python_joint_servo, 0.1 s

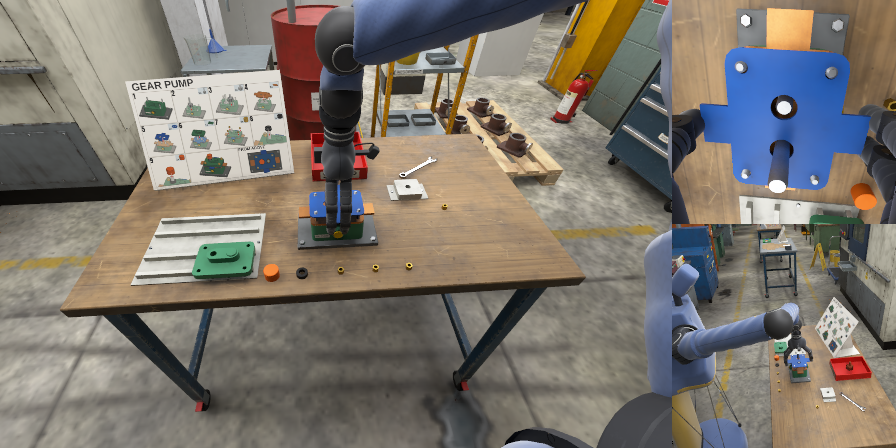R joints 119 34 -119 118 -67 12 0, 688 -140 97, 6 2 -100, -99 15 -6, 134, tips 0 -80 177, 15 76 178, -15 76 178. Torso joints 648. Base. Head -12 45. Camera 136 -23 586, 69 -15 -71, -21 -98 0
arm.servo_j([2.082, 0.590, -2.078, 2.062, -1.162, 0.212, 0.004])
arm.gripper.move(0.134)
arm.move_thumb(0.000, -0.080, 0.177)
arm.move_index(0.015, 0.076, 0.178)
arm.move_middle(-0.015, 0.076, 0.178)
torso.move(0.648)
base.move(0.000, 0.000, 0.000)
head.move(-0.213, 0.779)

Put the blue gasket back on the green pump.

arm.servo_j([2.077, 0.590, -2.079, 2.067, -1.159, 0.198, 0.008])
arm.gripper.move(0.119)
arm.move_thumb(0.000, -0.073, 0.179)
arm.move_index(0.015, 0.070, 0.179)
arm.move_middle(-0.015, 0.071, 0.179)
